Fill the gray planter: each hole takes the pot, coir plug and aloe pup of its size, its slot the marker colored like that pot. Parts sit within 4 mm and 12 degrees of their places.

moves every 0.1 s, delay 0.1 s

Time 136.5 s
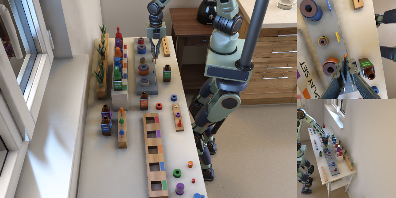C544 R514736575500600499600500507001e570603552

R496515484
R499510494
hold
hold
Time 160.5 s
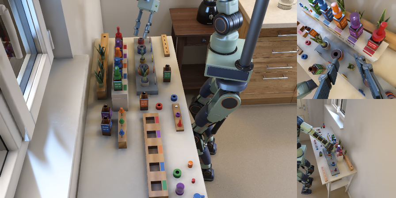C544 R494709593474584452416505554046e578600600

R465471473500489501500
R462477473499489501500
R459485473500490501500
R457492472500490501500
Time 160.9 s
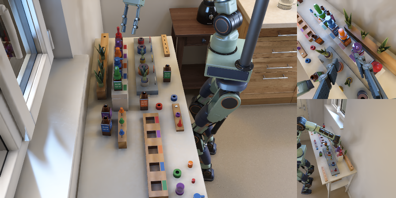C544 R480698582481584450409504542046e571603599

R457497472500490502500
R457502472500490502500
R458507471500490502500
R462517470500490502500
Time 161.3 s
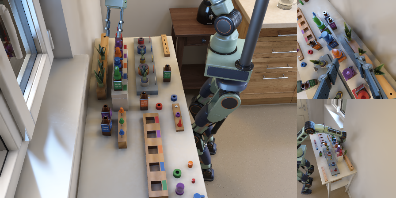C544 R460696569489584447403503525046e554612601

R468526471500490502500
R477534471500489502500
R484540472500489502500
R490543473500490502500
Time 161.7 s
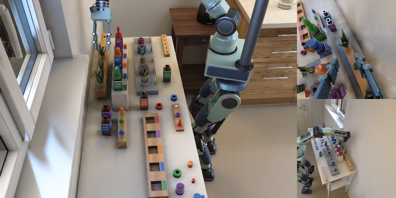C544 R447708556497584446400502508046e536627599

R493545474500491502500
R497544474500492501500
R499541476501494501500
R500532480500496501500
